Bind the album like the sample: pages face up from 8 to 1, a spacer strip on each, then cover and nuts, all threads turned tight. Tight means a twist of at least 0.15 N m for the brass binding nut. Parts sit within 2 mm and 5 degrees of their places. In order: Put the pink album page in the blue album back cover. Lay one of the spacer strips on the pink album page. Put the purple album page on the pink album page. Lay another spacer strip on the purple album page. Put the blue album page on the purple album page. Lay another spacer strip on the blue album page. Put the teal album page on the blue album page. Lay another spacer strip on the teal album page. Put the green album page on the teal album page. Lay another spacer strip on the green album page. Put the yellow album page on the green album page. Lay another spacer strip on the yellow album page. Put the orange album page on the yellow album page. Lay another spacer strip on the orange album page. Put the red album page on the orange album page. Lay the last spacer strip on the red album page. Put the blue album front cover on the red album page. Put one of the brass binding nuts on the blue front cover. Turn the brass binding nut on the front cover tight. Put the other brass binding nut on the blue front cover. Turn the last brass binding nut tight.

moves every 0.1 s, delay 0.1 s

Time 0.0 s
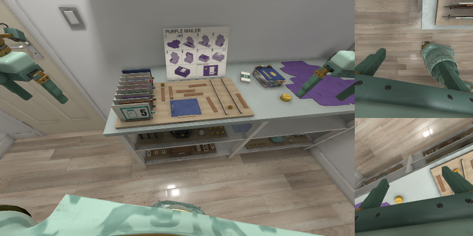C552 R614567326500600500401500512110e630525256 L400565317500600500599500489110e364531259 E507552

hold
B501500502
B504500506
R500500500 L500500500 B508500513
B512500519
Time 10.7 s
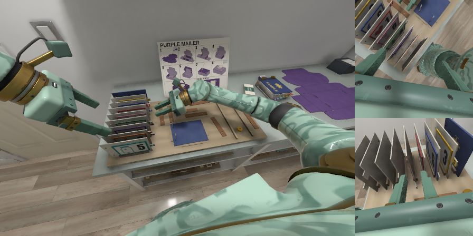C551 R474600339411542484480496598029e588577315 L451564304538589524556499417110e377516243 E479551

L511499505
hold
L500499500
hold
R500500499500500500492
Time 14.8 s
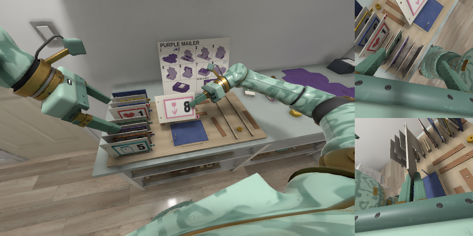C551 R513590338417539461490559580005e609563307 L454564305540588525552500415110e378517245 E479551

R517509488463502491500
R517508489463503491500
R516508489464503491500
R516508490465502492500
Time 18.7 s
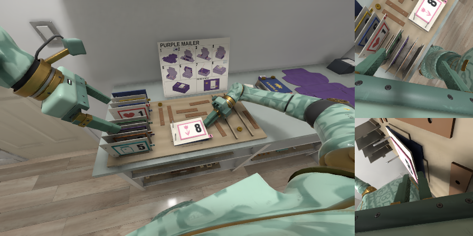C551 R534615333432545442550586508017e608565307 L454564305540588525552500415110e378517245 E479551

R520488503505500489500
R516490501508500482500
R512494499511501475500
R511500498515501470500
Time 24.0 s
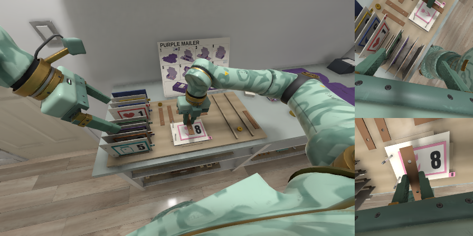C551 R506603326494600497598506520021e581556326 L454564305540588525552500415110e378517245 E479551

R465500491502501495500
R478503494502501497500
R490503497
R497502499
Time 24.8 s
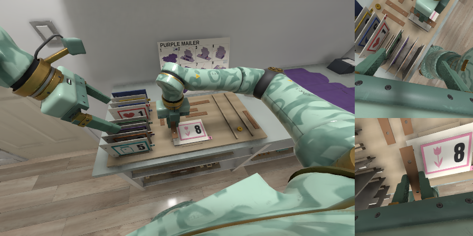C551 R495604323500600500598500518021e568555330 L454564305540588525552500415110e378517245 E479551

R502507503501499498500
R502508503501499498500
R501508502
R501509500501500499500
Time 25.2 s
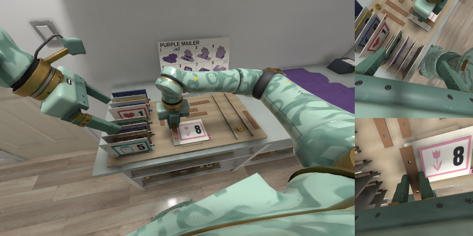C551 R496607325503600502598497519021e567556329 L454564305540588525552500415110e378517245 E479551

R500513500
R500518500
R500521500
R501522499
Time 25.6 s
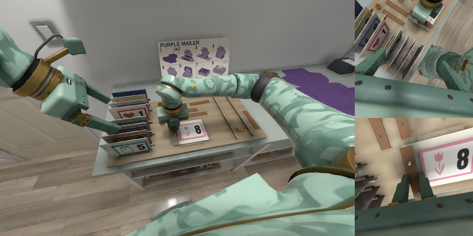C551 R496614325503600502598497519021e567560329 L454564305540588525552500415110e378517245 E479551

R501518499
R500513500
R500507500
hold
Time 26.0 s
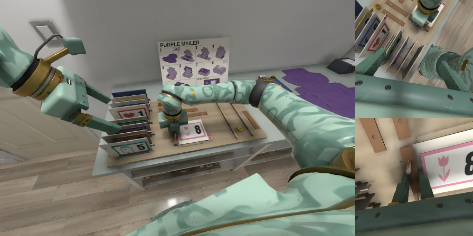C551 R496620325503600502598497519021e567563328 L454564305540588525552500415110e378517245 E479551

hold
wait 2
R500499499500500500510
R500499499500500500508
hold
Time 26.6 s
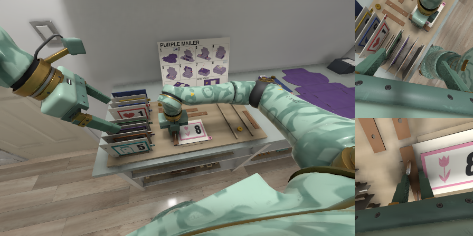C551 R496620324503600502598497519031e567563328 L454564305540588525552500415110e378517245 E479551

hold
R500499500
R500493500
R500485500
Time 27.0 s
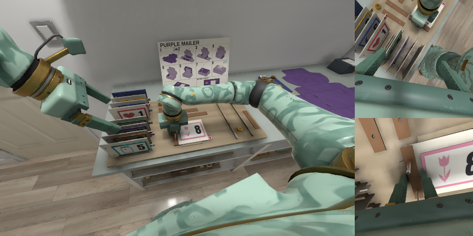C551 R496619324503600502598497519029e567563328 L454564305540588525552500415110e378517245 E479551

R500474500500499501500
R499467500501497502500
R496468499502491506500
R492476499504484510500
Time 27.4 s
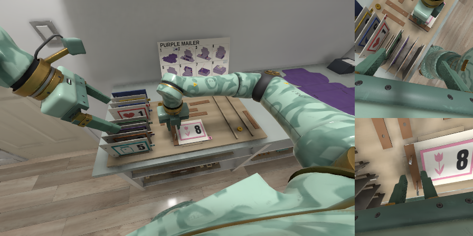C551 R495608325499600504597500525029e568556329 L454564305540588525552500415110e378517245 E479551

R489486499506477516500
R487493499507472519500
R486496498508470522500
R486496498509471523500
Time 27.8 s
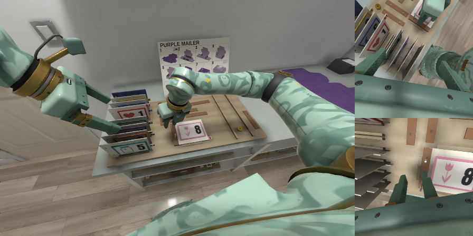C551 R490604324471596507578519560029e578559327 L454564305540588525552500415110e378517245 E479551

R486496498511472524500
R486496497512472525500
R486496497513473525500
R487497497515475525500
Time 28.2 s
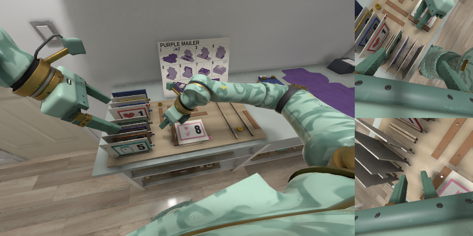C551 R484602323439579502539528588029e590566320 L454564305540588525552500415110e378517245 E479551

R487497496517475525500
R488497496517476525500
R489497497518478523500
R490497497517480520500
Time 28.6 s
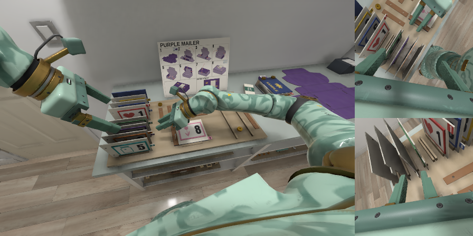C551 R478601321417555492498512599029e596571314 L454564305540588525552500415110e378517245 E479551

R493498498513485515500
R496499499509490510500
R498499499505495506500
hold
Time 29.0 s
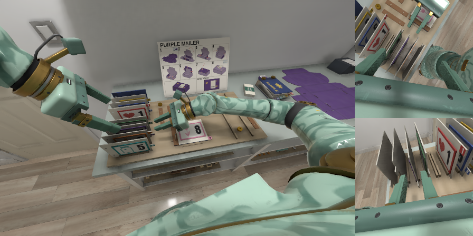C551 R476600320411542484481497598029e596573312 L454564305540588525552500415110e378517245 E479551

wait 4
R500500499
hold
hold
hold
R497501498500500500492
R493503497
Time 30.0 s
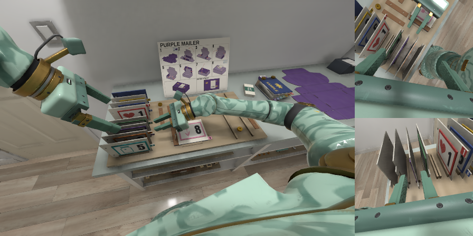C551 R476600320411542484481496598027e596574312 L454564305540588525552500415110e378517245 E479551

R486507497
R480510497
R477510496
R478510495
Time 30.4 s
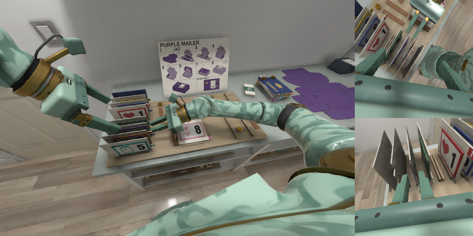C551 R469604318411542484480497598021e589578314 L454564305540588525552500415110e378517245 E479551

R484508496
R490505498
R495502499
hold
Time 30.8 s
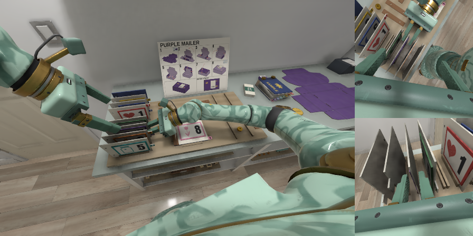C551 R463607317411542484481496598021e584580314 L454564305540588525552500415110e378517245 E479551

hold
hold
hold
R501499500500500500479
hold
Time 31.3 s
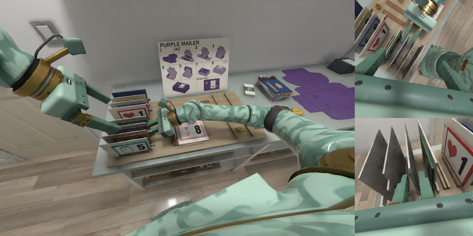C551 R463607317411542484481496598020e584580314 L454564305540588525552500415110e378517245 E479551

hold
hold
hold
R502495500
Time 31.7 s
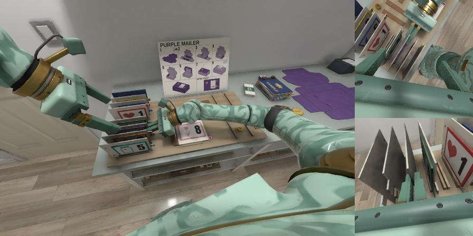C551 R463607317411542483480496598005e584580315 L454564305540588525552500415110e378517245 E479551

R505488500
R512477502
R520469504
R531463506
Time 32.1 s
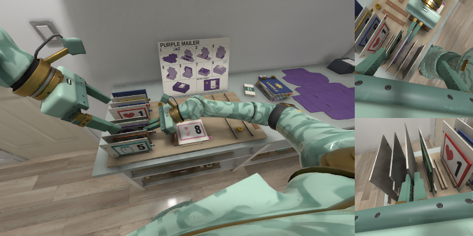C551 R468599318411542484481496598005e589576315 L454564305540588525552500415110e378517245 E479551

R538463507
R545469508
R550478509500499500500
R555488510
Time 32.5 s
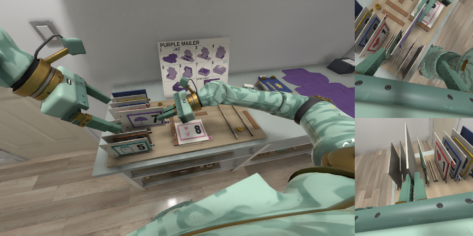C551 R486586322411542484481496598005e605565310 L454564305540588525552500415110e378517245 E479551

R556495510498500499500
R550500509492500498500
R541504508485500496500
R530507506476501494500
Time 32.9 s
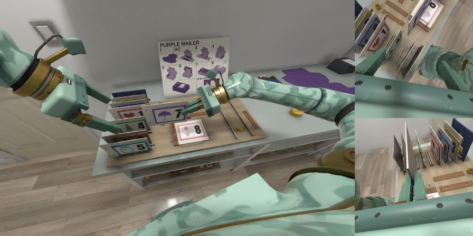C551 R506586326412543480481508598005e617557300 L454564305540588525552500415110e378517245 E479551

R521508504469502492500
R516509503465502491500e493502508
R515509503463502491500
R515508504463503491500
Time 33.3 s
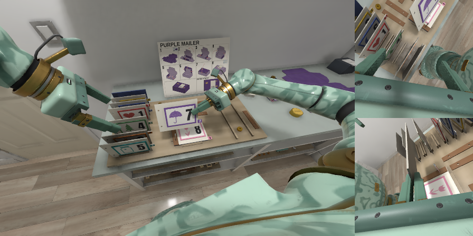C551 R514589328417540462488554583005e616557302 L454564305540588525552500415110e378517245 E479551

R515508503463503491500
R514508503463502491500
R514507503463502491500
R514507504464502491500
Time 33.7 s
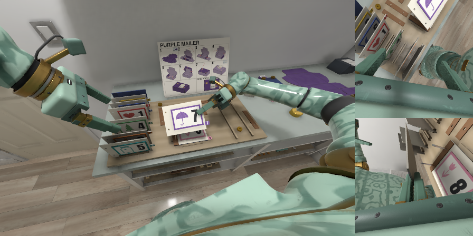C551 R520592329420527446501590543005e611561305 L454564305540588525552500415110e378517245 E479551

R513508504466503492500
R510509503473502493500
R507511502481501495500
R504509501489500497500
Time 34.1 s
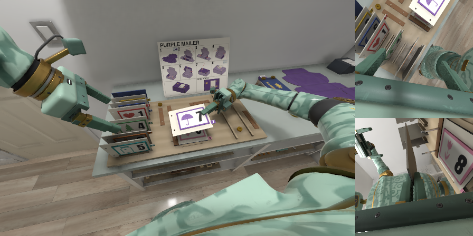C551 R524596331421513440513599505005e608565307 L454564305540588525552500415110e378517245 E479551

R502507500
R500504499
hold
hold
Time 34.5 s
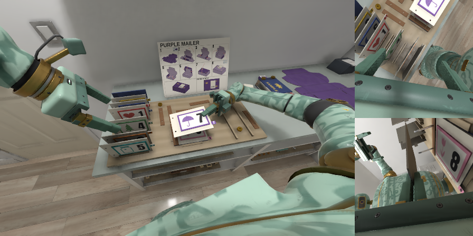C551 R525598331421512440514599501005e607566307 L454564305540588525552500415110e378517245 E479551

hold
R500501499500501500500
R500504499500501501500
R500507499
R499508499
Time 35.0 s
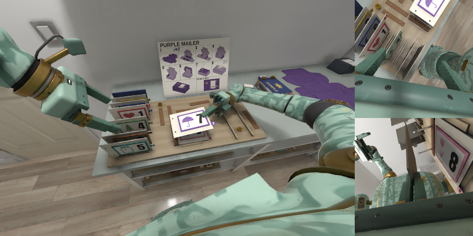C551 R525600331420511441513599501005e607567307 L454564305540588525552500415110e378517245 E479551

R500507499500501500500
R500507499
R500509500500500498500
R499512500501500497500
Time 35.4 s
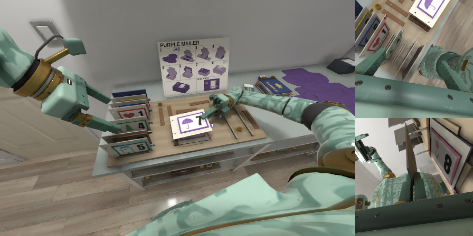C551 R525603331420512441514599501005e606568307 L454564305540588525552500415110e378517245 E479551

R498515500501500494500
R498517499501500493500
R499514499501500493500
R499510499501500495500
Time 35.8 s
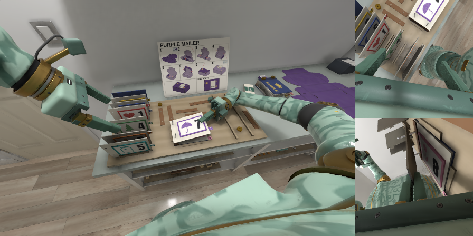C551 R524610331422519441522597502005e605569308 L454564305540588525552500415110e378517245 E479551

R500505500
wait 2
R500499499
hold
R500499499500500500512
